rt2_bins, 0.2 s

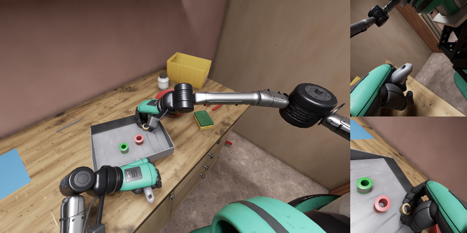R 479 316 107, 8 10 -99, 74 66 13, 19, tips 15 28 124, 24 63 125, 6 62 125, -10 42 56, -22 42 51. L 281 316 48, 11 -30 -95, -10 95 -31, 0, tips 14 -43 119, 20 -42 64, 5 -41 65, -9 -32 64, -18 -30 61. Camera 91 331 539, 68 -22 -70, -24 -97 6

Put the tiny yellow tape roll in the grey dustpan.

0 128 128 129 128 128 128 200 128 126 128 129 130 128 128 129 128 128 128 128 128 128 128 128 128 128 128 128 128 255 128 128 128 128 127 127 128 128 127 128 128 128 128 128 128
